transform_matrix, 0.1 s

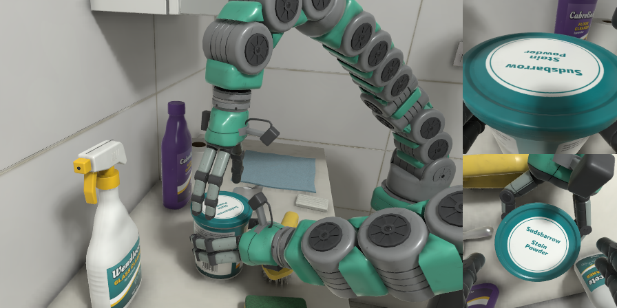R 742 -67 160, 5 -1 -100, 71 71 3, 120, tips 0 -69 146, 12 68 147, -12 68 147. L 741 -67 70, 35 -86 -36, -93 -37 0, 87, tips 0 53 146, 12 -51 147, -12 -51 147. Camera 936 410 442, -37 -85 -38, -92 38 5
right matrix: -0.706 0.706 0.053 0.742 0.707 0.707 -0.005 -0.067 -0.041 0.034 -0.999 0.160; gripper: 0.120; thumb: 0.000 -0.069 0.146; index: 0.012 0.068 0.147; middle: -0.012 0.068 0.147
left matrix: 0.137 -0.927 0.348 0.741 -0.335 -0.375 -0.864 -0.067 0.932 0.002 -0.362 0.070; gripper: 0.087; thumb: 0.000 0.053 0.146; index: 0.012 -0.051 0.147; middle: -0.012 -0.051 0.147

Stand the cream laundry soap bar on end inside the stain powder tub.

right matrix: -0.707 0.707 0.014 0.743 0.707 0.707 -0.005 -0.068 -0.013 0.007 -1.000 0.138; gripper: 0.109; thumb: 0.000 -0.060 0.148; index: 0.012 0.061 0.149; middle: -0.012 0.061 0.149
left matrix: 0.138 -0.927 0.348 0.741 -0.335 -0.374 -0.865 -0.066 0.932 0.003 -0.362 0.070; gripper: 0.073; thumb: 0.000 0.031 0.145; index: 0.012 -0.032 0.146; middle: -0.012 -0.032 0.146
